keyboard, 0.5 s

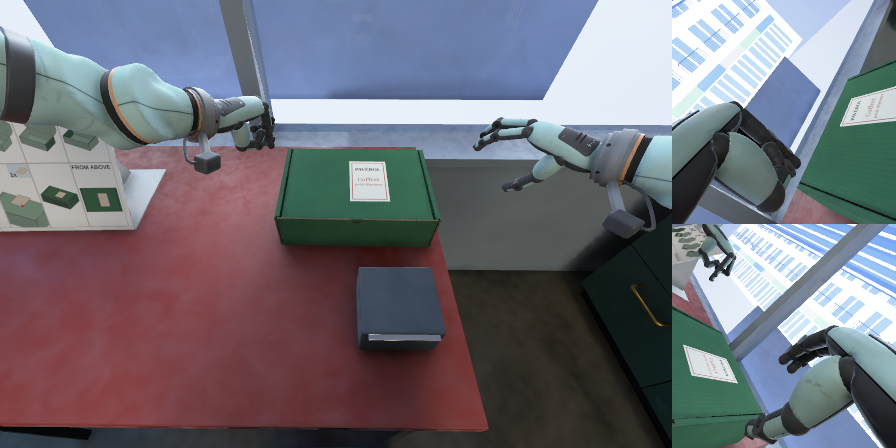R 235 284 344, -40 82 41, -57 -57 59, 61, tips 13 2 105, 18 76 106, 4 75 105. L -110 295 411, 23 93 29, -57 38 -73, 0, tips 18 -37 67, 15 -40 105, 5 -37 62. Base. Head 0 39. Camera 1295, 0 77 63, 100 0 0

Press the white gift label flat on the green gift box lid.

R> x1 L> a72 r11 s32 q9
